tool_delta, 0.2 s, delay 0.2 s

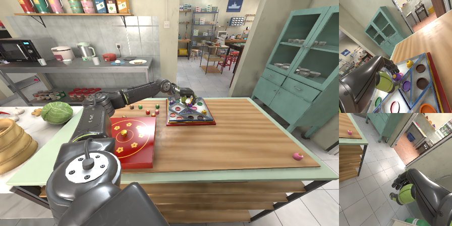R 504 249 -217, 0 100 0, 87 0 50, 15, tips 15 32 125, 21 62 125, 4 62 125, -12 62 122, -27 64 109. L 124 385 596, 30 94 15, -86 34 -39, 22, tips 15 -29 124, 24 -66 125, 6 -67 125, -10 -42 58, -22 -41 53. Base. Head 46 37. Camera 478, 0 60 80, 100 0 0

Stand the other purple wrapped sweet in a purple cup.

R500500500500500500499i500501500m500499500l500500500 L499517526500500500485t500496499i500502499m500503499r500500500l501501501 B500500500
